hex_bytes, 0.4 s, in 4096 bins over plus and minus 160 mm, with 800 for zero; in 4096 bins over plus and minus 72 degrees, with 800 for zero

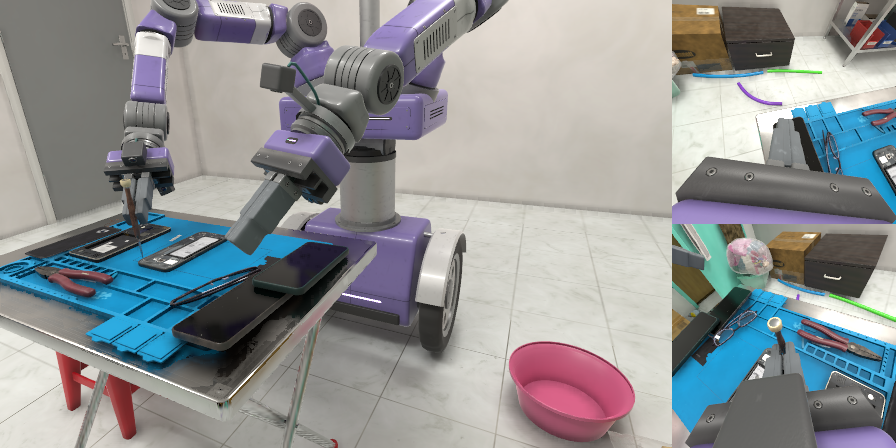R -316 189 581, 17 54 -82, -98 0 -20, 7. L -99 151 373, -58 64 -50, -65 0 76, 0. Camera 272, -1 35 94, 100 4 0

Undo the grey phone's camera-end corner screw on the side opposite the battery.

7F77E27FF74E7F5871FFF801802801800800800FF8
